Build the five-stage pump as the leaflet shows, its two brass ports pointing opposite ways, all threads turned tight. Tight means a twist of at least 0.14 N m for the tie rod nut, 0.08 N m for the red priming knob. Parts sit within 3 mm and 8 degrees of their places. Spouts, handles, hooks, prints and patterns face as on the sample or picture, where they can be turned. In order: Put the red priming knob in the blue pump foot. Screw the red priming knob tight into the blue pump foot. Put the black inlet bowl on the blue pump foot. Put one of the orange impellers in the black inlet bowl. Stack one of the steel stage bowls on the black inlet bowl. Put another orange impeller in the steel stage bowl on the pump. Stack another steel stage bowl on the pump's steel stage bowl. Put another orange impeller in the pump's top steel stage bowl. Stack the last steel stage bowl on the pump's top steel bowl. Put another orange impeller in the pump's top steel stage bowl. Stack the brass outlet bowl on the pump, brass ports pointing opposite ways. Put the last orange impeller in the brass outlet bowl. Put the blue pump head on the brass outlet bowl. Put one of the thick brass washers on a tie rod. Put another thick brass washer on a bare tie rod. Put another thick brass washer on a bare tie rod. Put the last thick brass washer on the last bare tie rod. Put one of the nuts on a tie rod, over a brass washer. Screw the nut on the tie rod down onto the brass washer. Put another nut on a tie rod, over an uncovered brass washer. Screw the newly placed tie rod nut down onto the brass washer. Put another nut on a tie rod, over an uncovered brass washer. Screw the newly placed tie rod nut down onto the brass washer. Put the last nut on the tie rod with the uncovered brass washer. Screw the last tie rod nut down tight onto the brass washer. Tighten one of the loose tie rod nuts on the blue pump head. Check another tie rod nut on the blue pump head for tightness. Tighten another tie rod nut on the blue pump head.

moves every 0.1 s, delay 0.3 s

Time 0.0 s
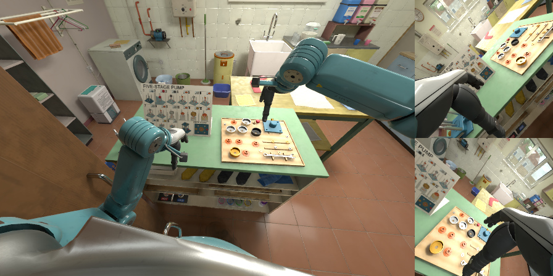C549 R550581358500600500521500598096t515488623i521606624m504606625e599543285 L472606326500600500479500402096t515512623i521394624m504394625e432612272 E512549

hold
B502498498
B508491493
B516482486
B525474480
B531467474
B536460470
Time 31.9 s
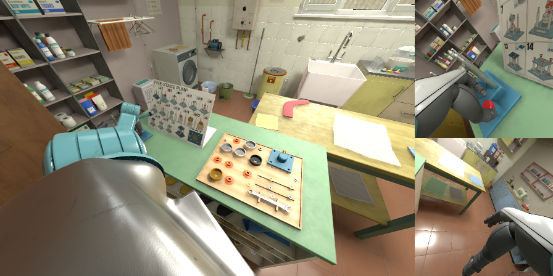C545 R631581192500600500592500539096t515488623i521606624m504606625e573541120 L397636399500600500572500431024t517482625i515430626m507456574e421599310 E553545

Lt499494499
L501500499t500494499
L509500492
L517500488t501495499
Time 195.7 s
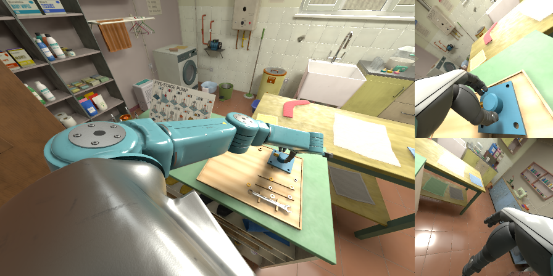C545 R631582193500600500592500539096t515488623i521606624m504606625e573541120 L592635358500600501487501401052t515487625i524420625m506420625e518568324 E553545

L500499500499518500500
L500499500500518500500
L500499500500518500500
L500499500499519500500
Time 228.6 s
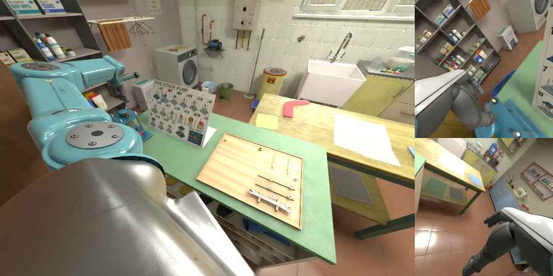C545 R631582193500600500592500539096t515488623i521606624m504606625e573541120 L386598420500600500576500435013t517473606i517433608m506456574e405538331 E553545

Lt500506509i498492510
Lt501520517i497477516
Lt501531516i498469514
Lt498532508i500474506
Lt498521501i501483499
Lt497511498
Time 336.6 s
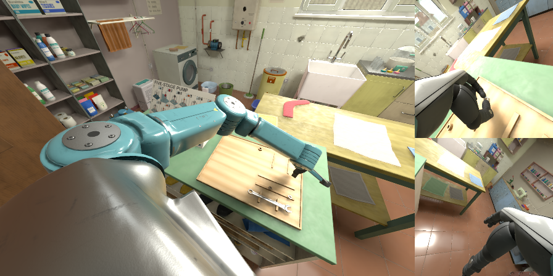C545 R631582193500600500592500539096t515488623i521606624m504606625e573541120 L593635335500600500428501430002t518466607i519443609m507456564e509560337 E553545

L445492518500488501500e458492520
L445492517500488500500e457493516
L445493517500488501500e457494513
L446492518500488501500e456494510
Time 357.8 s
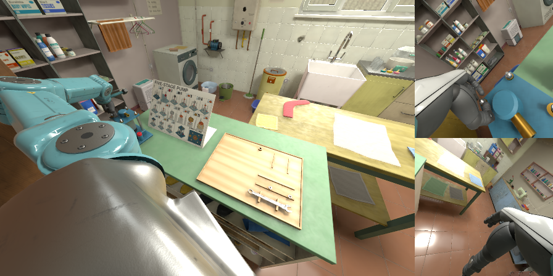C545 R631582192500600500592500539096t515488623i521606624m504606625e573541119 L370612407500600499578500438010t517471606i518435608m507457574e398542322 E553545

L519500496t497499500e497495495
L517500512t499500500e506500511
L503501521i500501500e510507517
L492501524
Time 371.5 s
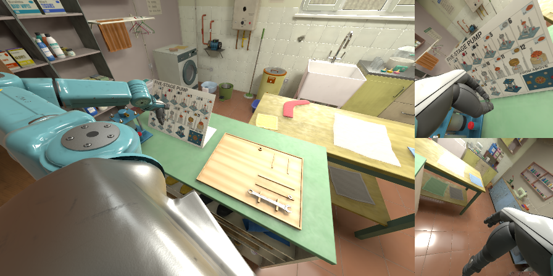C545 R631582193500600500592500539096t515488623i521606624m504606625e573541120 L440606389500600500506500400002t516465624i517442625m507455562e393536313 E553545

L452490526501492500500e502499504
L453490526500493500500e504501508
L459495523500493501500e505504511
L467503518501494501500
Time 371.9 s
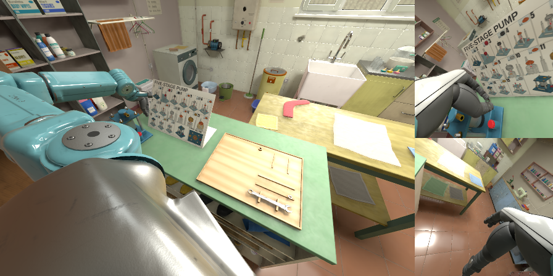C545 R631581193500600500592500539096t515488623i521606624m504606625e573541120 L419601400500600499517500401002t516465624i517442625m507455562e393535312 E553545

L479510511
L490513504500499500500
L498511501
hold
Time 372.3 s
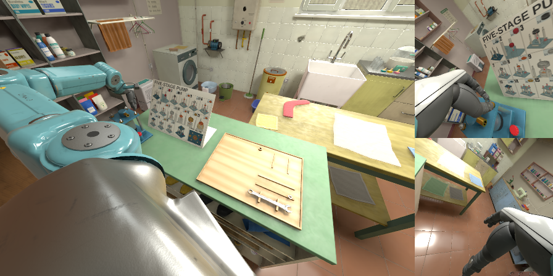C545 R631581193500600500592500539096t515488623i521606624m504606625e573541120 L402600409500600499527500404002t516465624i517442625m507455562e395536316 E553545

Lt502491497i500508498
hold
hold
hold
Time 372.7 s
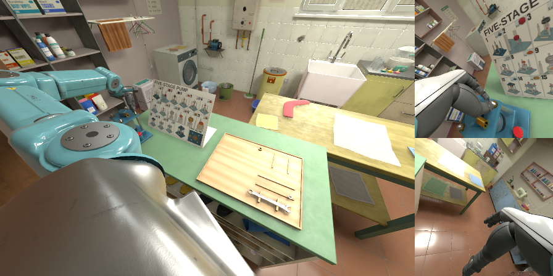C545 R631581192500600500592500539096t515488623i521606624m504606625e573541120 L399604410500600499528499404002t516465624i517442625m507455562e396537317 E553545

hold
hold
L500503500
L500506500
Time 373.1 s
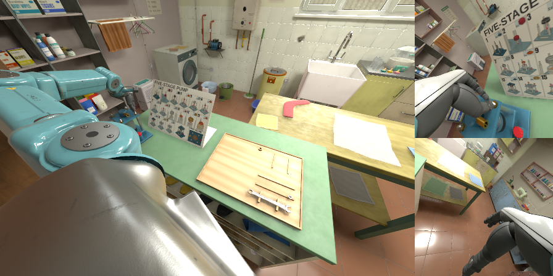C545 R631581193500600500592500539096t515488623i521606624m504606625e573541120 L399604410500600499528500404001t517464624i516441626m507455562e396537317 E553545

L500506501
L500504500
L500502500t499492498
hold
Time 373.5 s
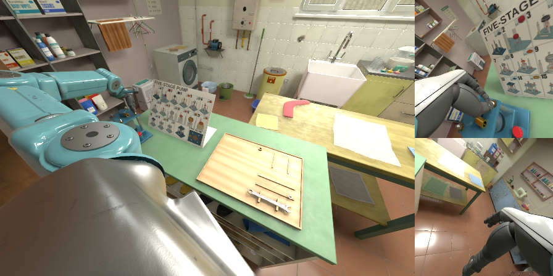C545 R631581193500600500592500539096t515488623i521606624m504606625e573541120 L399605410500600499528500404001t517464624i516441626m507455562e396537318 E553545

hold
hold
hold
hold
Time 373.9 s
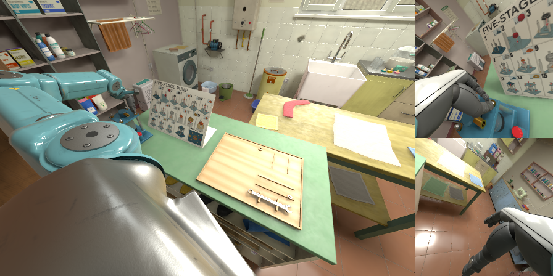C545 R631581193500600500592500539096t515488623i521606624m504606625e573541120 L399606411500600499528500404001t516465624i516441626m507455562e396537318 E553545

hold
L501502500
L501504500
L501506500
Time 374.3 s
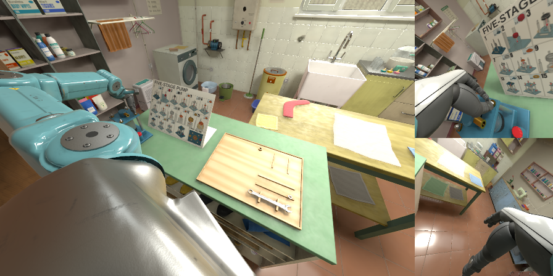C545 R631581193500600500592500539096t515488623i521606624m504606625e573541120 L399606411500600499528500404001t516465624i516441626m507455562e396537318 E553545

L500505500
L500503500
hold
hold
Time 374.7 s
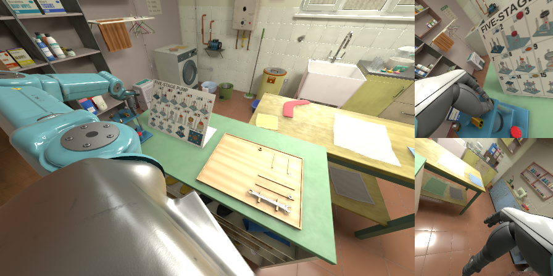C545 R631581193500600500592500539096t515488623i521606624m504606625e573541120 L399608410500600499528499404001t516465624i516441626m507455562e396538318 E553545

Lt500496499i501505499
Lt501500500i500501500
Lt500501500i500499500
Lt500502500i500498500
Lt500502500i500498500
Lt500503500i500497500
Lt500503500i499496500m500500501
Lt500503500m500500502
Lm500501507
Lt499501500m500503507
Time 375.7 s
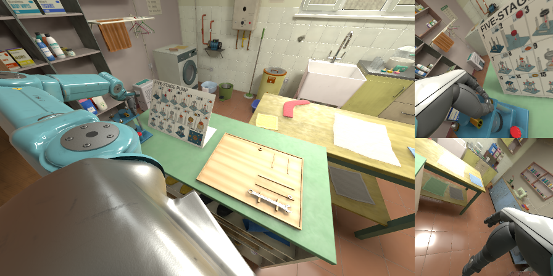C545 R631581193500600500592500539096t515488623i521606624m504606625e573541120 L399608410500600499528500404007t516468624i516438626m507455562e396538318 E553545

Lm499501507
Lm499499504
Lm499499504
Lm500500502
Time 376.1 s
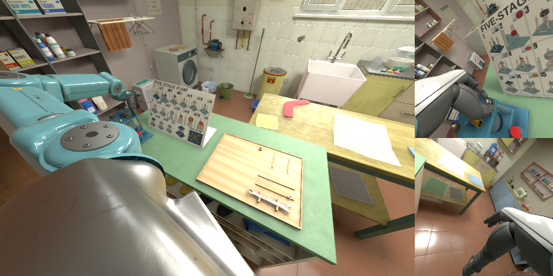C545 R631581193500600500592500539096t515488623i521606624m504606625e573541120 L399608411500600499528500404009t515471624i515435626m507457569e396538318 E553545

Lm500500502
Lm500500502
hold
L498500496m500500501
L496500489
L501500489
L512500497
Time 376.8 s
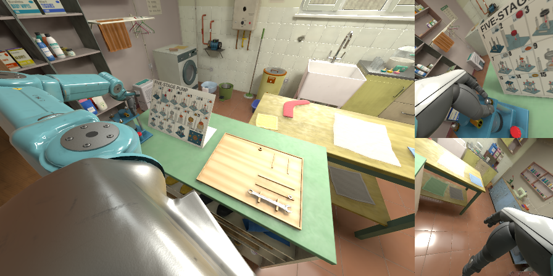C545 R631581193500600500592500539096t515488623i521606624m504606625e573541120 L399608411500600499528500404010t515471624i515435626m506457574e396538318 E553545

L515500509i501504499
L506501521i501507498
L491500519i501505498
L481500507i500501500
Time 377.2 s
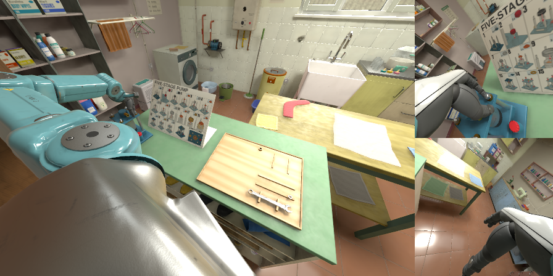C545 R631581193500600500592500539096t515488623i521606624m504606625e573541120 L400608408500600500528500404012t515471624i514430627m506457574e395537316 E553545

L483499491
L492500479
L507501481t496495499
L519500493t499499500
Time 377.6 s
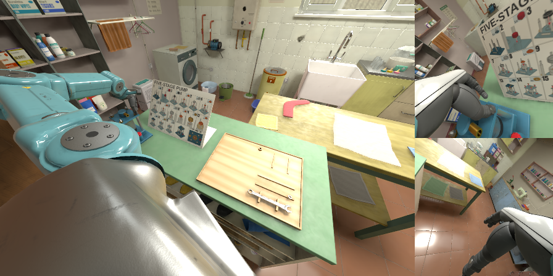C545 R631582192500600500592500539096t515488623i521606624m504606625e573541119 L399608414500600499527499404013t519474625i515436625m506457574e398538321 E553545

L518500509
L509500522e510509518
L492500519t501500500i501504499
L480500506
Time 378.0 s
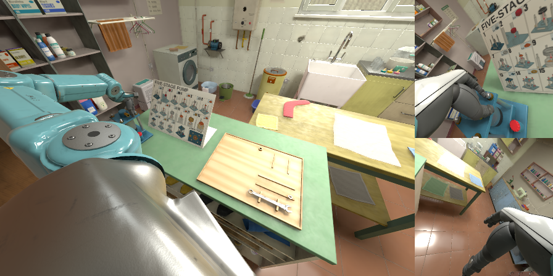C545 R631581193500600500592500539096t515488623i521606624m504606625e573541120 L399608407499600500528500404012t514471624i514431626m506457574e395536316 E553545

L482500491i500500499
L492500479t496496499i500499500
L508500481t496495499
L520500493t499499500
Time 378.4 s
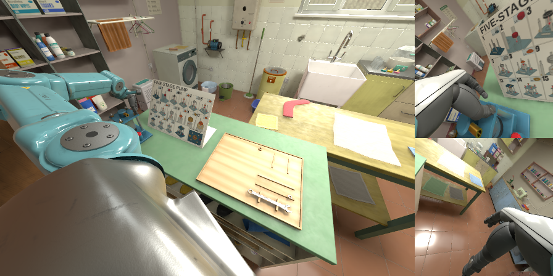C545 R631581192500600500592500539096t515488623i521606624m504606625e573541119 L399608414500600499527499404013t519474625i516436625m506457574e398538321 E553545

L518500509i500501500
L508501521
L490500519i500504499
L480500507
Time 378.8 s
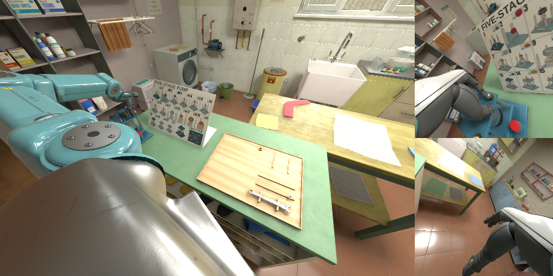C545 R631581192500600500592500539096t515488623i521606624m504606625e573541120 L399608407499600500528500404012t515471624i514430626m506457574e395536316 E553545

L483500491
L493500479
L508500481t496495498i500499500
L519500493t499498499
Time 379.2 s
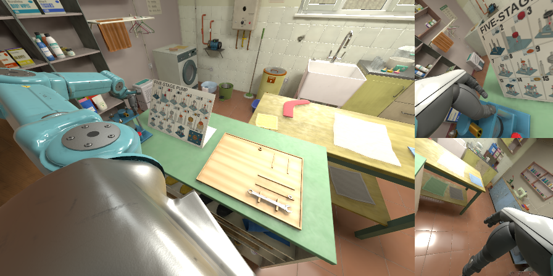C545 R631581192500600500592500539096t515488623i521606624m504606625e573541119 L399608414500600499527499404014t519475625i515436625m506457574e398538321 E553545

L517500508i500501500
L508500521t501501500
L491500519i500505500
L480500507i500501500e501507503
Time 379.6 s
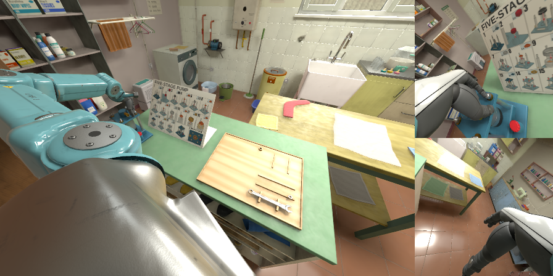C545 R631581192500600500592500539096t515488623i521606624m504606625e573541120 L400608408499600500528500404012t514471624i514430626m506457574e396536316 E553545

L483500491
L493500479t495496500
L508501481t496495500
L519500493t499498500
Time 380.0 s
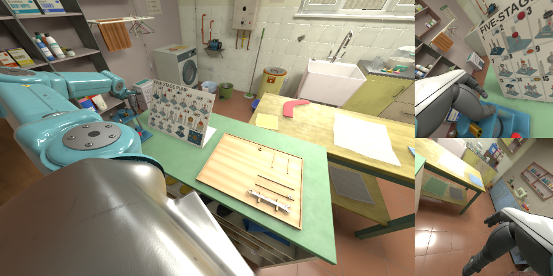C545 R631581192500600500592500539096t515488623i521606624m504606625e573541119 L399608414500600499527499404014t519475625i515436626m506457574e398538321 E553545

L517500508
L508501521i501506499
L491500519
L480500507i500501500
